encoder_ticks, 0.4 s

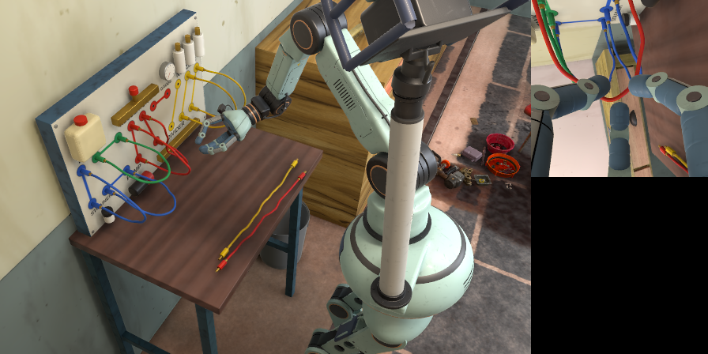R joints 26 40 110 89 76 56, 521 3 993, 48 83 -28, -58 6 -81, 20, tips 0 -18 146, 15 9 146, -15 9 147. Torso joints 289. Base. Camera -132 911 1948, 32 -64 -70, -89 -45 1
2340,2503,3303,3057,2910,2688,20,0,-18,146,15,9,146,-15,9,147,289,0,0,2048

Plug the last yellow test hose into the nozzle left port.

2355,2539,3195,2804,3069,2599,19,0,-18,146,15,9,146,-15,9,147,289,0,0,2048
